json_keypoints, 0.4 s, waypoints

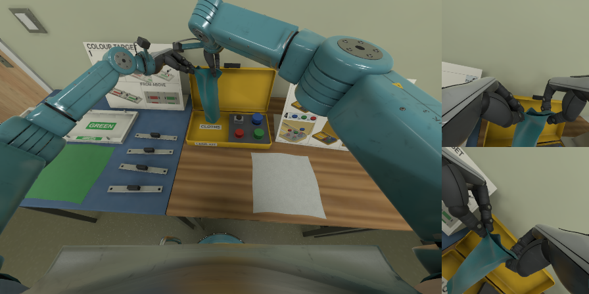R 676 23 273, 13 -8 -99, 99 -5 14, 0, tips 15 35 124, 21 49 125, 4 52 125. L 681 108 280, 8 -86 -50, -100 -6 -7, 0, tips 13 -36 125, 21 -48 125, 5 -49 124. Base. Head 0 55. Camera 139 0 555, 57 0 -82, 0 -100 0
{"right": {"points": [660.1, 31.9, 391.5, 666.1, 23.2, 271.6, 686.3, 22.2, 274.4], "thumb": [15.3, 35.3, 123.8], "index": [21.4, 49.3, 124.8], "middle": [4.5, 52.2, 124.6]}, "left": {"points": [671.3, 211.7, 339.3, 671.2, 107.3, 279.3, 691.1, 108.4, 280.6], "thumb": [12.9, -36.4, 124.8], "index": [20.7, -47.6, 124.7], "middle": [4.5, -48.5, 124.4]}, "base": [0.0, 0.0, 0.000], "head": [-0.001, 0.960]}

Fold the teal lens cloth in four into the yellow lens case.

{"right": {"points": [658.7, 32.8, 390.9, 665.7, 24.0, 271.0, 685.7, 22.7, 273.9], "thumb": [15.5, 42.1, 121.9], "index": [20.7, 44.5, 122.8], "middle": [4.6, 51.2, 124.3]}, "left": {"points": [673.0, 210.9, 340.5, 673.2, 107.3, 279.2, 693.1, 108.4, 280.7], "thumb": [15.6, -43.8, 122.9], "index": [20.7, -43.7, 123.1], "middle": [4.5, -48.2, 124.3]}, "base": [0.0, 0.1, -0.001], "head": [0.000, 0.960]}
